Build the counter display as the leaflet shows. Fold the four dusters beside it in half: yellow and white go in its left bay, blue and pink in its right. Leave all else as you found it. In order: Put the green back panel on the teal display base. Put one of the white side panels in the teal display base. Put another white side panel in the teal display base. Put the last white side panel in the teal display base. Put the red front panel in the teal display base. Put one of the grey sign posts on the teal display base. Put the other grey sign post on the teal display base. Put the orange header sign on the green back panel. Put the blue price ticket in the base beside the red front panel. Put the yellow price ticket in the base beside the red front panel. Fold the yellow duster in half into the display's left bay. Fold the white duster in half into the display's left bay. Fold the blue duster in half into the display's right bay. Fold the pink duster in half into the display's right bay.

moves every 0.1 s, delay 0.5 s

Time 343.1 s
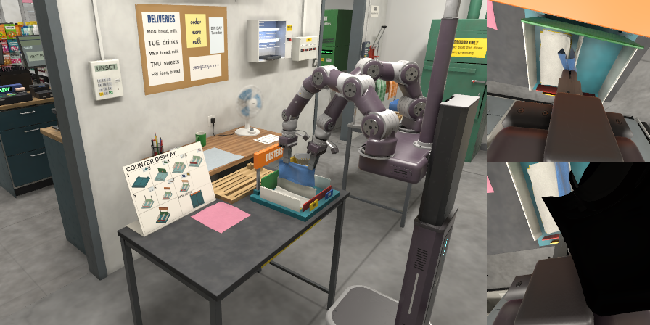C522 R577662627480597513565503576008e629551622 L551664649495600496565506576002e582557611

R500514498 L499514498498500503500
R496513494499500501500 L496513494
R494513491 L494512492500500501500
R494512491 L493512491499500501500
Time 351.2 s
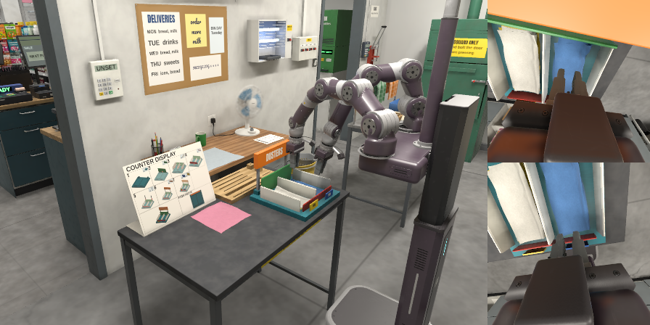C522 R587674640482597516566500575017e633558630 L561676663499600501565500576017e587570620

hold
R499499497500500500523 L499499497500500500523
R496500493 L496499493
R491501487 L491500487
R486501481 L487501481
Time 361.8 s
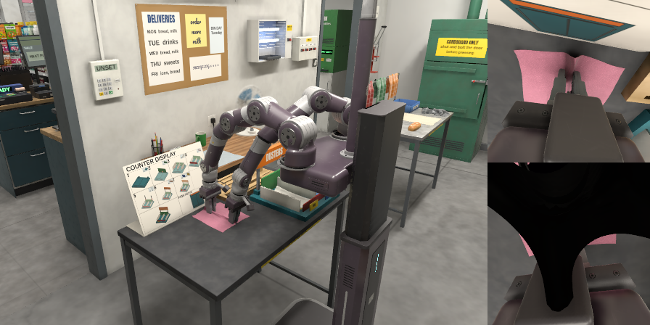C522 R485708587482597516567500574015e538599588 L459710610499600501567500574015e489595583

R502502501500500500495 L502501500500500500495
hold
hold
hold
hold
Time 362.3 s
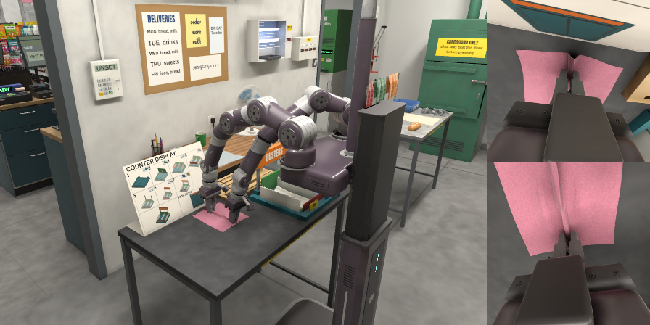C522 R485708587482597516567500574009e538599588 L459710610499600501567500574010e489595583

R502500501 L501500500
R502498501 L501498500
R502495500 L502494500
R502491500 L502490500
R502488500 L502487500
R502486500 L501486500
R501485500 L501485500
R500484500 L501484500
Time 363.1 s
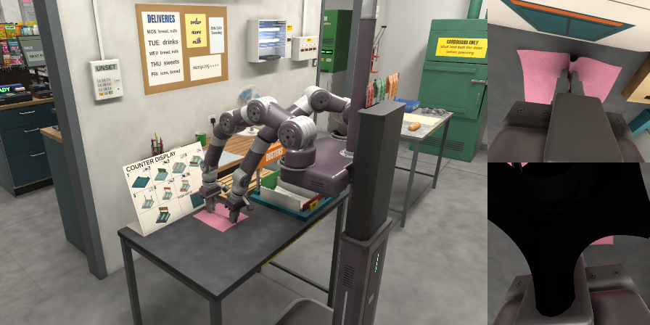C522 R485708587482597516567500574008e538598588 L459710610499600501567500574008e489595583

R501482500 L501482500
R501479500 L502479500
R501477500 L502477500
R501477500 L502477500
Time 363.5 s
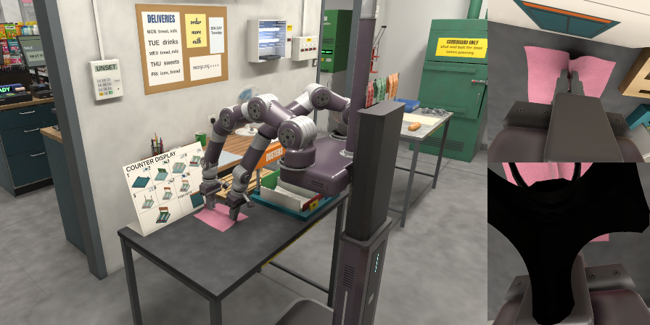C522 R485704587482597516567500574008e538594588 L460705610499600501567500574008e490590583

R502478500 L502478500
R501478500 L501478501
R502478501 L502478501
R503478502 L503477502
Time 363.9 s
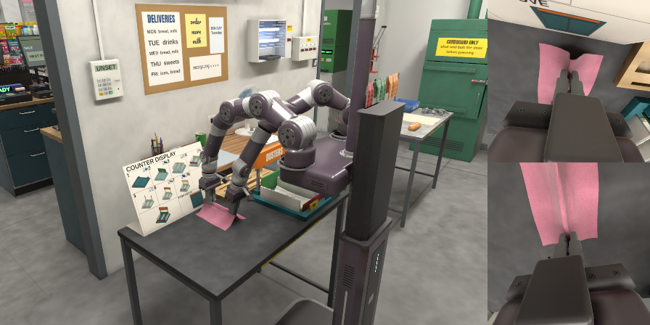C522 R485696587482597516567500574008e539587588 L460698610499600501567500574008e490583583

R503475503 L504474503
R504472504500499500500 L504471504
R506470505 L505470505499499500500
R507470506 L506471506
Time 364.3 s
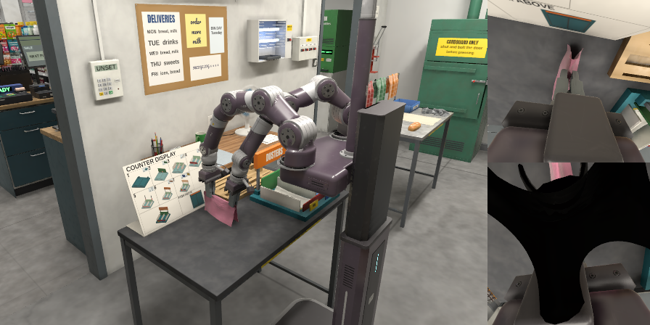C522 R485687587482597516567500574008e540579588 L460689610499600501567500574008e491575582

R506473506 L506473506
R505477505 L505477505
R504484503 L504483503500499500500
R502490502501499499500 L503490502
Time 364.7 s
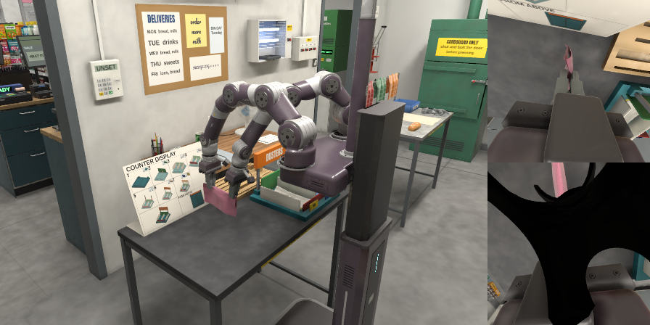C522 R486676588481597516567501575008e543570589 L461678611499600501567500574008e494566581

R501495501 L502495501
R501498500500500500500
hold
hold
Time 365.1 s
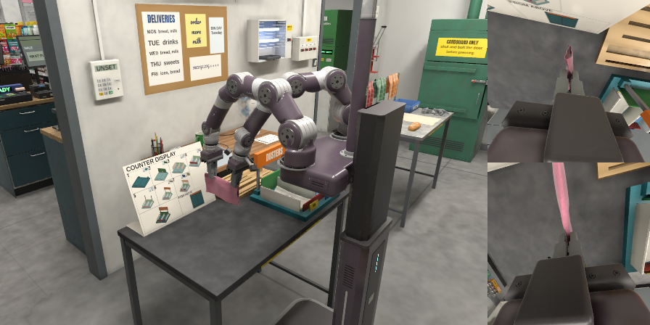C522 R488665590481597516566501575008e547560591 L463667613498600501566501575008e498558580

hold
hold
hold
hold
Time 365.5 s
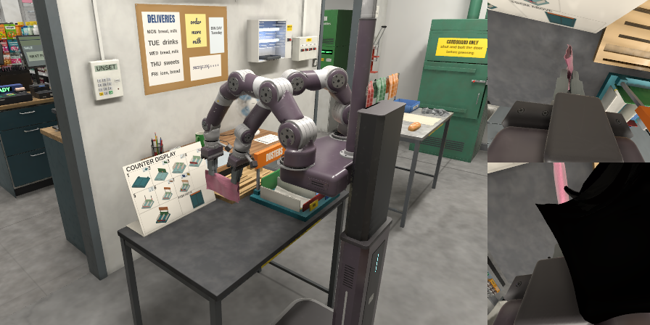C522 R488663591482597516566500575008e547558592 L463664614499600501566501576008e498556580

hold
B495496500
B486489500
B475480500
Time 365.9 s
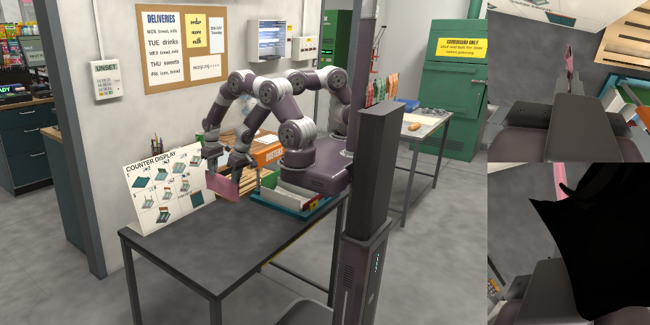C522 R489663591482597516566500575008e547558592 L463664614499600501566501576008e498557580

B466472501
B459465501
B454461501
B452460500
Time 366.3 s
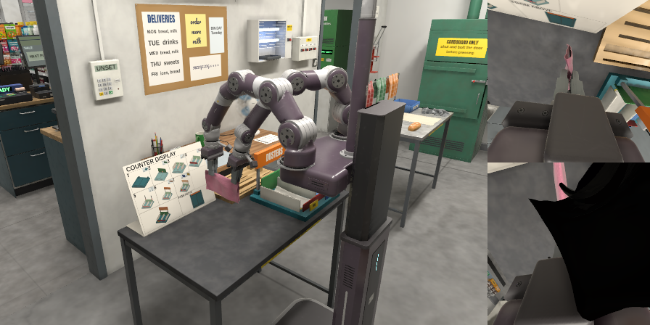C522 R489663591482597516566500575008e548558592 L463665614499600501566500576008e499557580

B452461500
B456464501
B461468501
B469474500
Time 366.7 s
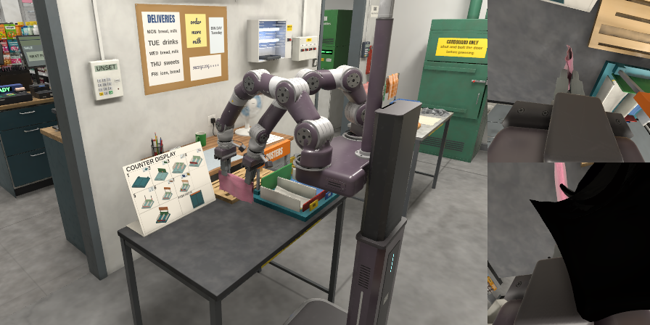C522 R507663590482597516566500575008e566558591 L481664613499600501565501576008e517556579

B479482500
B490491500
B497492500
B500482500
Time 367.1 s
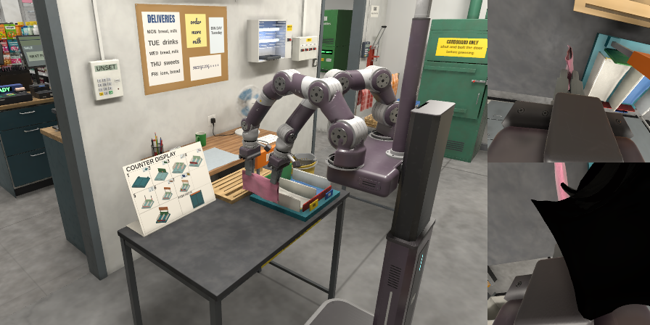C522 R533662589482597516566500575008e591558590 L508664612498600500565501576008e542557578

B501466500
B501453500
B500447500
B499448500
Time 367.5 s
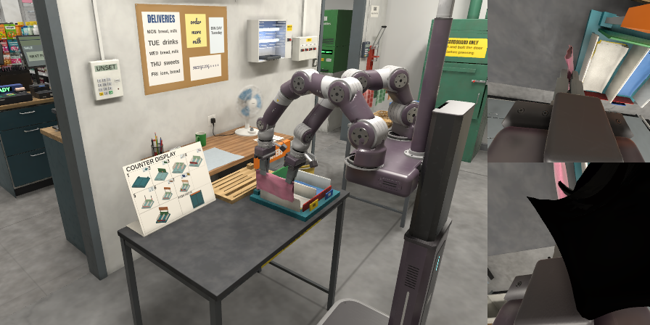C522 R547662589481597516566500575008e604559590 L521664612498600501565501576008e555557578

B499456500
L496500494501500499500 B500471500
B501488500
hold
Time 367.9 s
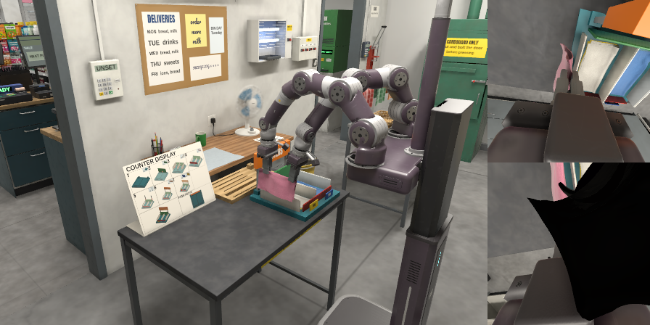C522 R552663598483597516566499575008e613558600 L527665621499600501565500576008e564557588

hold
hold
hold
hold
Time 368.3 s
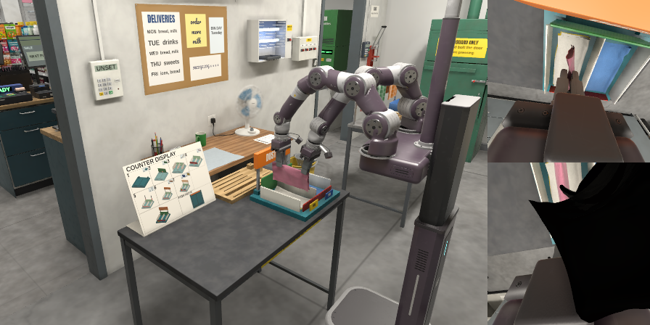C522 R567662614481597515566501575008e625558614 L542664637498600500565501576008e576557601

hold
hold
L500500499
hold
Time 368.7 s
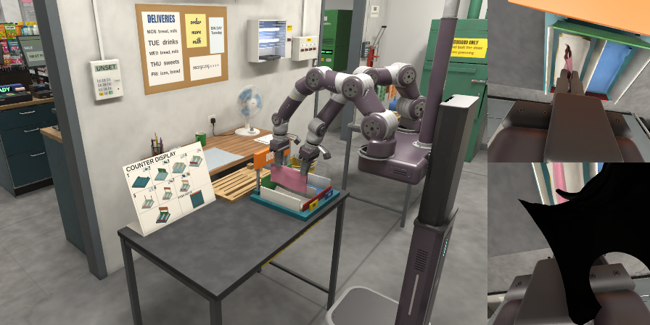C522 R565663613482597516566499575008e625558614 L540664635499600501565500576008e576556602

hold
hold
hold
hold
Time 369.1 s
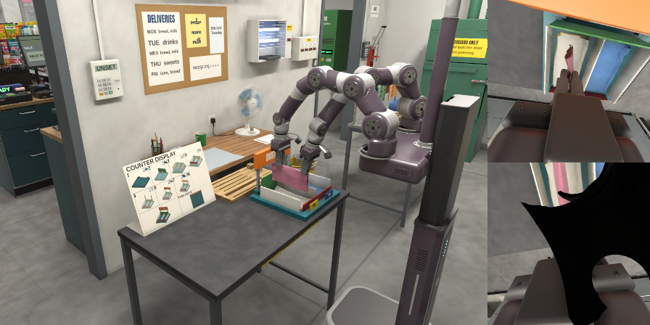C522 R566663613482597516566500575008e625558614 L541664636499600501565500576008e576556602

hold
hold
hold
hold
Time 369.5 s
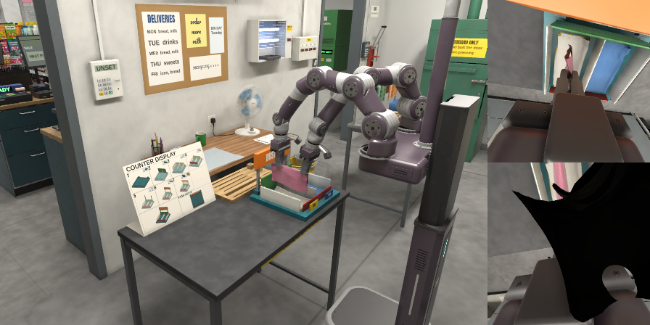C522 R566663613482597516566500575008e625558614 L540664636499600501565500576008e576557602

hold
hold
hold
hold
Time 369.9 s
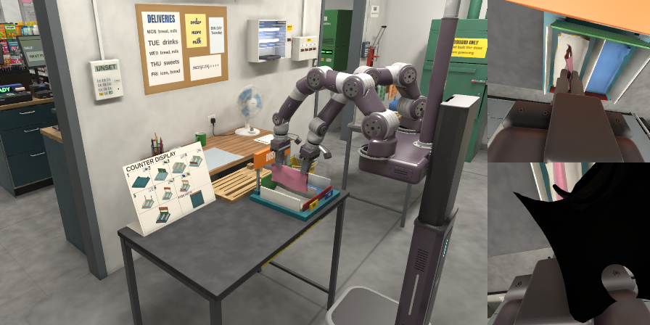C522 R566663613482597516566500575008e625558614 L540664636499600501565500576008e576557602

hold
hold
hold
hold
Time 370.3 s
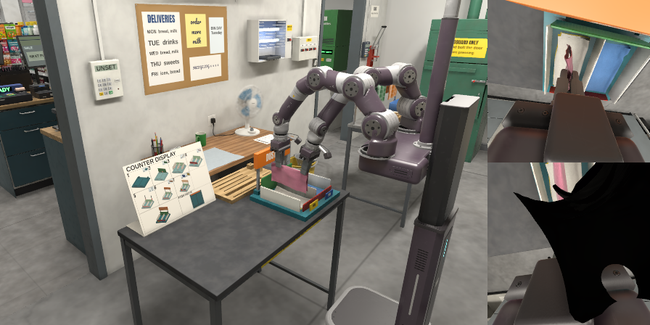C522 R566663613482597516566500575008e625558614 L540664636499600501565500576008e576557602

hold
R503499503 L503499502
R506499506 L506499506
R511499511 L510498512499500501500
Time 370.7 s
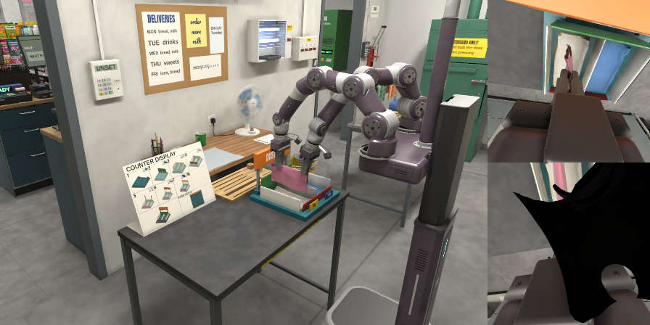C522 R566663613482597516566500575008e625558614 L540664636499600501565500576008e576557602

R515498516499500501500 L514498516
R518498521 L517498521499500502500
R520498524499500501500 L519498524499500502500
R520499524 L520499524498500501500
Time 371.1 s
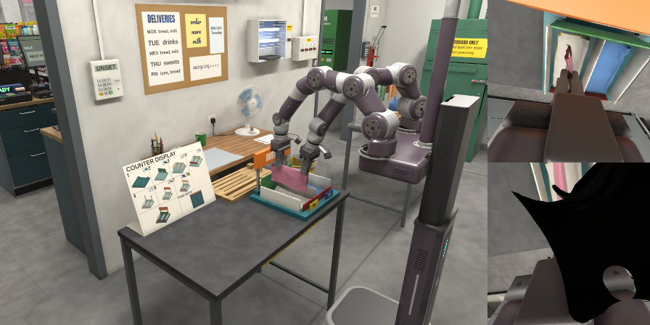C522 R566663614482597516566500575008e625558614 L541664636499600501565500576008e576557602

R520500523499500501500 L520500523498500501500
R517504519499499501500 L516504519497500503500
R513509514498499501500 L513508514497500504500
R510513510498500501500 L509512510496500504500
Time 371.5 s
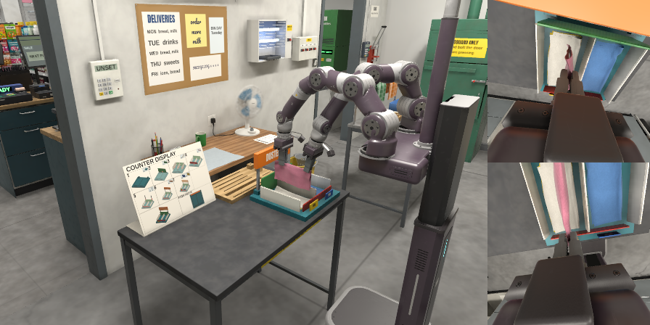C522 R571662620481597515566501576008e628555618 L546664643497600499565502576008e579557606

R507515506499500501500 L506514506496500504500
R501515500499500501500 L502515500497500503500
R497514494 L498514495
R495514491499499501500 L495514492499500501500
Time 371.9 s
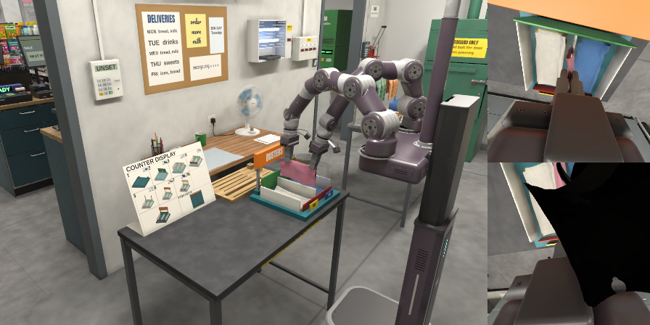C522 R579663630479597513565504576008e632552624 L553665652495600495565507576008e585560613

R495514492 L494514492
R497514495 L496515495499500501500
R501514499500500501500 L499514497499500502500
R505512504 L504511503
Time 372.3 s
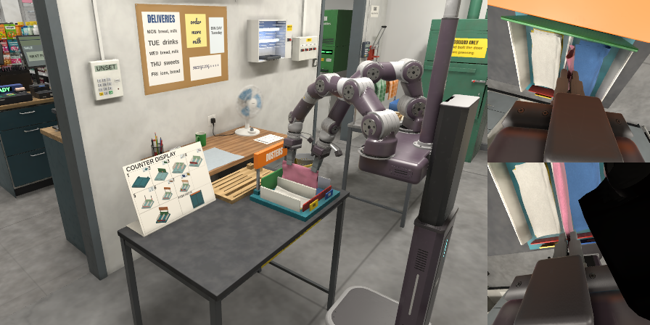C522 R581670633478597511565507576008e631555627 L556671655489599490564515575008e587566617

R509508507 L508508508
R510506509 L510507510
R511506510 L510507509
R510507510 L509507510
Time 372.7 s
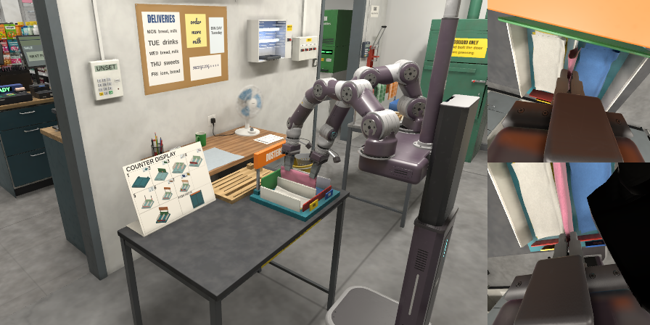C522 R579676630477597510564508576008e628561625 L553677652489599488564516575008e585571618

R510508509 L509507510501500499500
R510508509 L509508510
R509508509501500499500 L509508509502500499500
R509509508 L509509509502501499500
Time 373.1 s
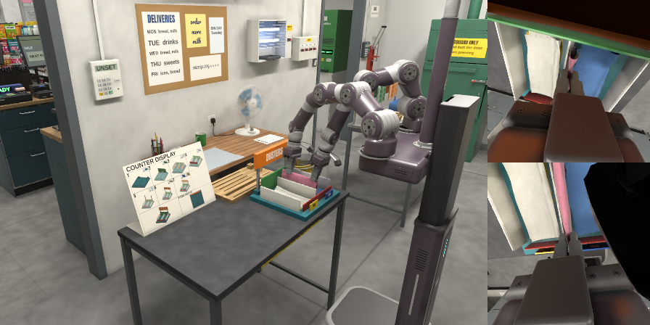C522 R582680633476597510564508576008e630565627 L556682655487598487564518575008e587575620

R510509508 L509509509502501499500
R509509508 L509509509502500499500
R509509508 L509509508502500499500
R509509508 L509510508502500499500
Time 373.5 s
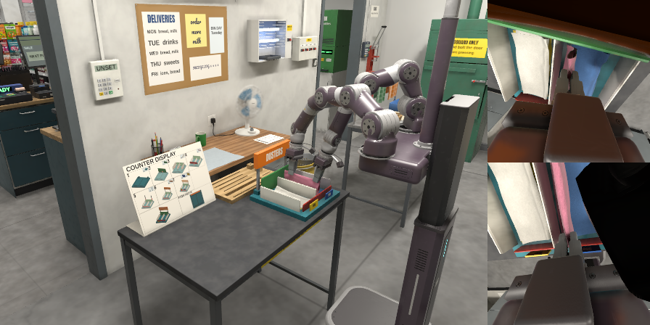C522 R585684637476597510564508576008e632567630 L559686659488599488564517575008e589580623

R509509508 L508510508502500498500
R508510507 L508509508502500498500
R508510507 L508510508502500499500
R508509506501501499500 L507510507503500499500
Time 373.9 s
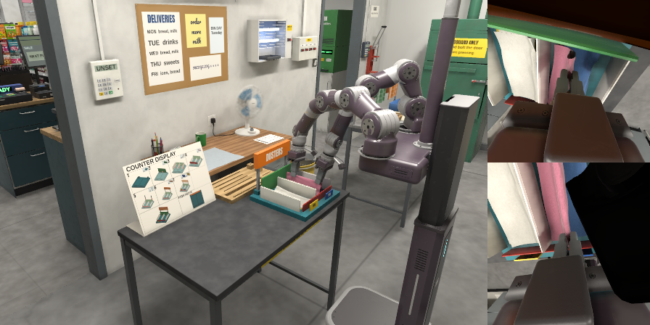C522 R589688641477597510564507576008e633571632 L563690663490599490565514575008e590584624

R507509506 L506509506503500498500
R506508505 L506508505502500498500
R505507504 L505507505502500498500
R504505502501500499500 L504505503
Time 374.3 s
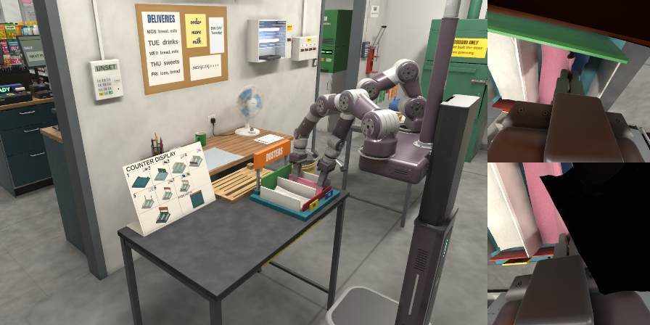C522 R592693645477597510564507576008e635575634 L566694667492599492565511575008e592589626

R503503501 L502503501
L501500501501500500500
L501499500
R501499499
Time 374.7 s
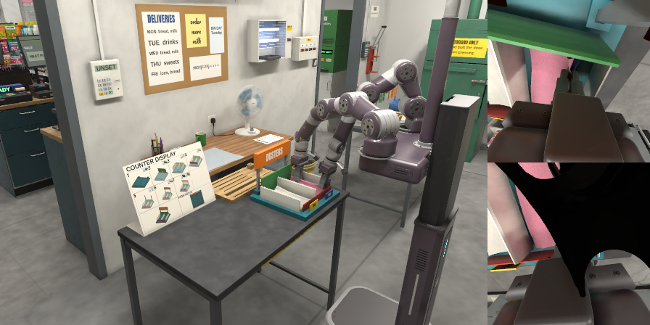C522 R595697648478597511565506576008e637578636 L569699670494600495565507576008e592594626

hold
hold
R501499499
L500499499
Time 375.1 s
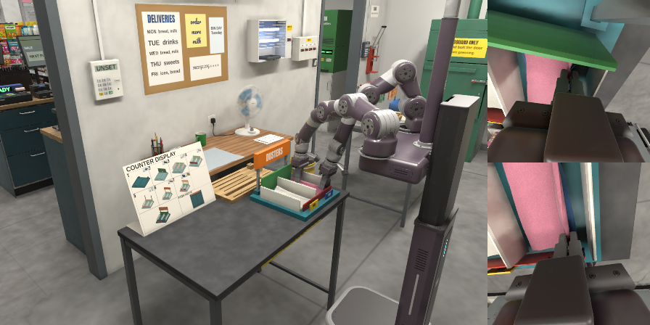C522 R596699649479597512565505576008e637580636 L570701671495600497565505576008e593596627

R501499498 L499499499
hold
L500499499
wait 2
R501499499500500500510 L500499500500500500510
R501499499500500500509
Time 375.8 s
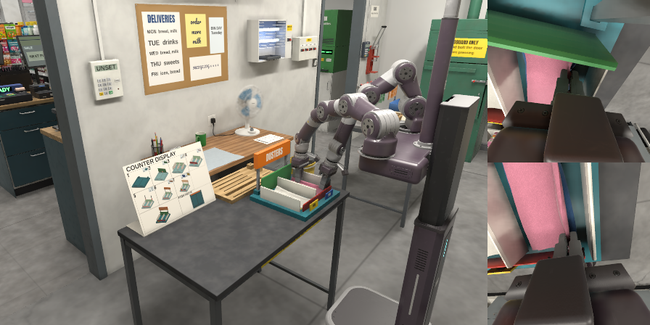C522 R596699649479597512565505576008e637580636 L570701671496600497565505576008e592595626

hold
L501499498500500500497
hold
L501499499
hold
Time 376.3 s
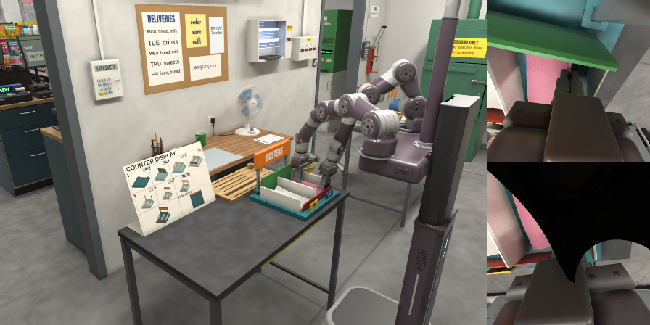C522 R596699649479597512565505576018e637580636 L570700671496600497565505576016e592596626

hold
R501498499 L501498499
R501497499 L501497499500500500503
R501495499 L501494500
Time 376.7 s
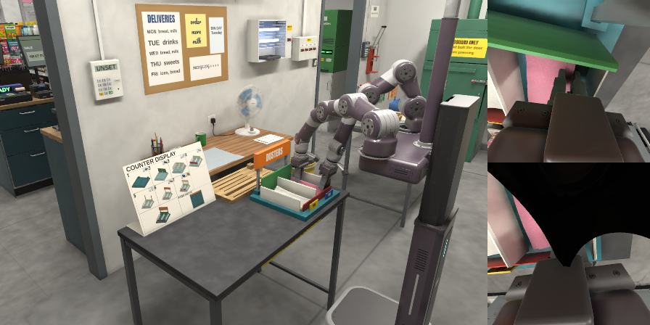C522 R596699648479597512565505576017e637580636 L570701671496600497565505576015e592595626

R501493500 L501492500501500500500
R501490500501500500500 L501490500
R502489500501500499500 L501489500501500499500
R501486499 L501485499
R500482499501501499500 L500481499501500499500
R499477499502501499500 L500478498501500499500
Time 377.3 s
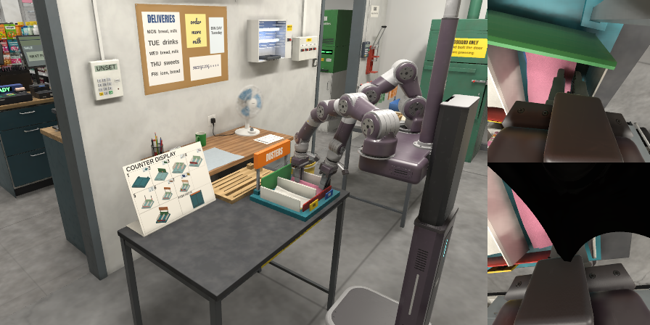C522 R596698648479597512565505576017e637579636 L570699671496600497565505576018e592595626

R499475498 L499475497501500499500
R498475497501500499500 L498474496501500499500
R497476495501500498500 L497474495501500499500
R492477491 L493476491
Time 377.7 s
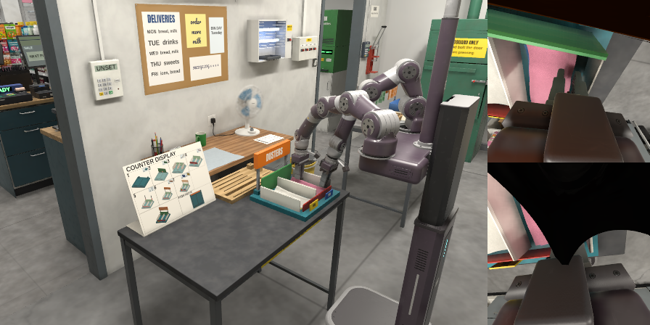C522 R596693649480597513565504576017e638575636 L570695672496600498565504576018e592590626

R488478487 L489478487500500499500
R488481485501501500500 L488481485
R489485486 L489484485
R492490489500500500500 L492489489
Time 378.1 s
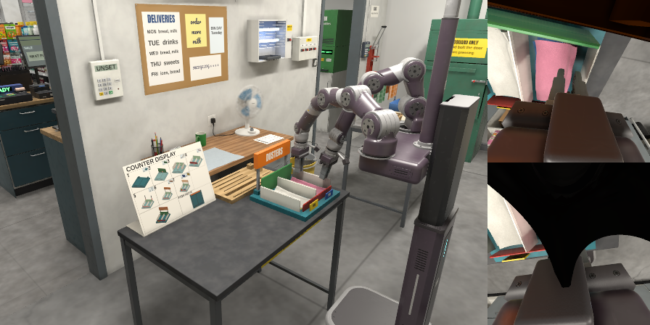C522 R596683648481597515565501576017e638566634 L569685671498600500566501576018e592580624

R496494494 L495493494
R499497497 L499497497
R500498499
hold
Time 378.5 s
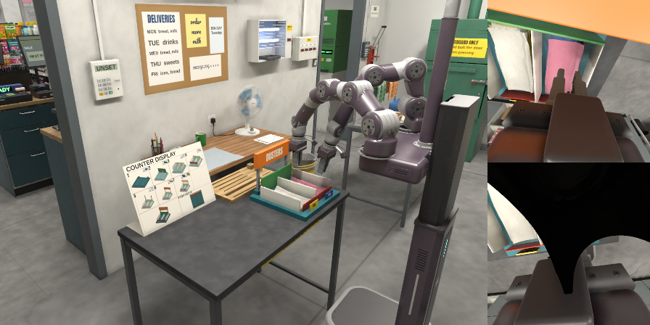C522 R591674643482597516566500575017e637558631 L565676666499600501565500576018e589571620

hold
R503498501500500500513 L500496496500500500512
R506495502 L499493492
R511491505499500499500 L499488486
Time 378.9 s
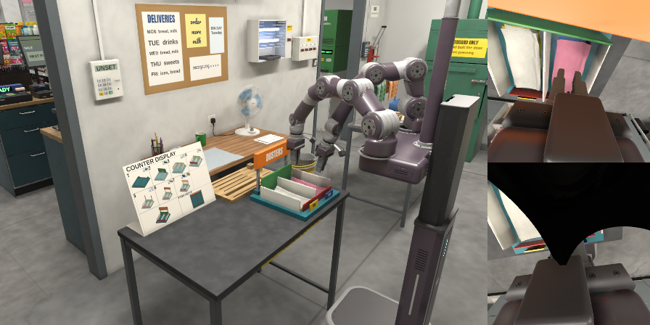C522 R589671640482597516566500575017e636557629 L563673663499600501565500576018e588568618

R516487507499500499540 L500484479500500500540
R520485510499500498540 L500481473500500500540
R523484512499500498520 L501482468500500500521
R525486514499500498500 L502485465
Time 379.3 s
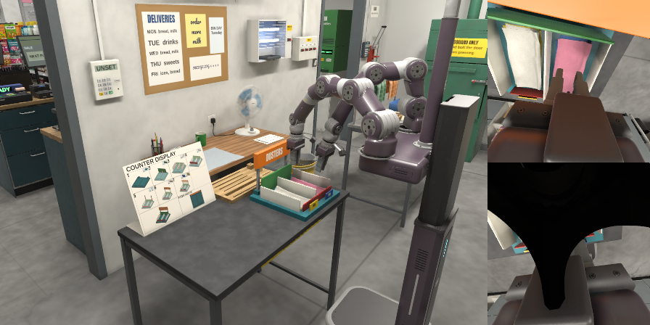C522 R589670641482597516566500575030e636556629 L562672662499600501565500576030e588567618

R525489515499500498500 L504489464
R525491516499501498500e515490510 L505491463
R525492517499501498500 L505492462
R526492517499500498500 L506492462
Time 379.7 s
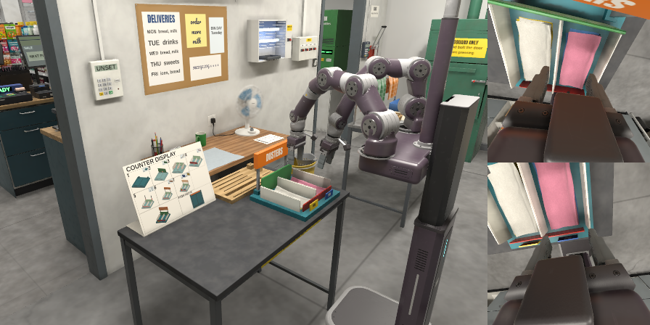C522 R596665644484598514566500575079e640550632 L562665653499600501565500576080e588559613

R526491517 L506492462
R526492517499500498500 L506492462e506488476
R526492517 L505492462
R526492517499500498500 L505492462
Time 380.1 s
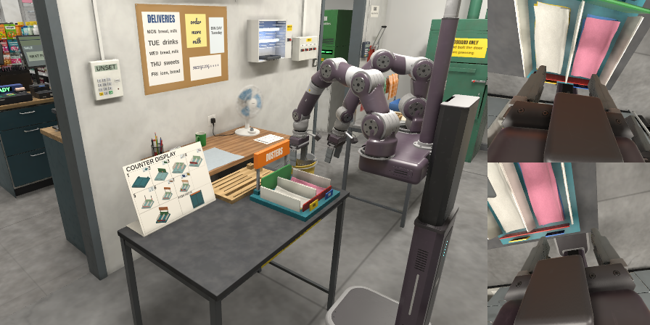C522 R607661651486598512566500575079e646544636 L563661638499600502566500576081e588549604

R525492517499500498500 L506492463
R526492518499500498500 L506492463
R525492518499500498500 L506492463
R523492516 L505493466
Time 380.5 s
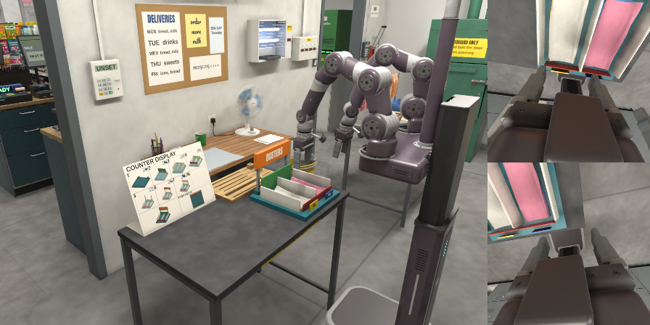C522 R618658659488599510566500575079e651539640 L565658622499600502566500575081e590542594

R520493513500500498500 L504494471
R515496510 L503496479
R510498507 L502497487
L501498494
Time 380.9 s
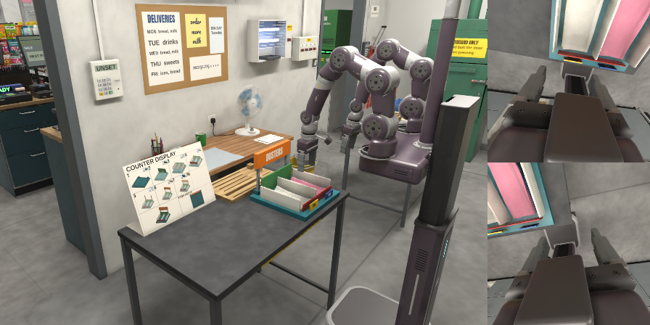C522 R629654666490599507566501575079e655534646 L567655606499600502566500575081e592537584

L500499498
R501499500
hold
hold
